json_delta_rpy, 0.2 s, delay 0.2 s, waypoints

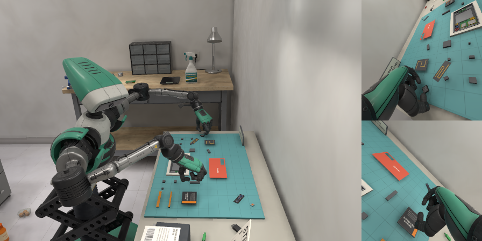R 543 -241 83, 0 -1 -100, 98 18 0, 10, tips 18 30 106, 18 65 108, 6 43 74, -10 40 66, -21 39 60. L 584 300 22, 0 0 -100, -62 78 0, 16, tips 17 -25 107, 17 -69 107, 6 -44 74, -10 -40 66, -21 -39 60. Base. Camera 583 -1165 752, -8 91 -40, 100 6 -4

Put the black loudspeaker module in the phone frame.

{"right": {"position": {"x": -0.1, "y": 0.0, "z": -0.2}, "thumb": {"thumb_x": -0.1, "thumb_y": 0.2, "thumb_z": 0.0}, "index": {"index_x": -0.3, "index_y": 0.5, "index_z": 0.1}, "middle": {"middle_x": -0.7, "middle_y": 0.2, "middle_z": 0.0}, "ring": {"ring_x": -0.1, "ring_y": 1.7, "ring_z": -1.4}, "little": {"little_x": 0.5, "little_y": 0.1, "little_z": -0.5}}, "left": {"position": {"x": 1.1, "y": -1.1, "z": -9.4}, "grip": 0.17, "thumb": {"thumb_x": -0.1, "thumb_y": 0.2, "thumb_z": 0.0}, "index": {"index_x": 0.1, "index_y": 0.2, "index_z": 0.6}, "middle": {"middle_x": 0.2, "middle_y": -0.2, "middle_z": 0.0}, "ring": {"ring_x": 0.0, "ring_y": 0.1, "ring_z": 0.2}, "little": {"little_x": 0.2, "little_y": 0.0, "little_z": 0.1}}, "base": {"forward": 0.0, "left": -0.5, "turn_left": 0.0}}
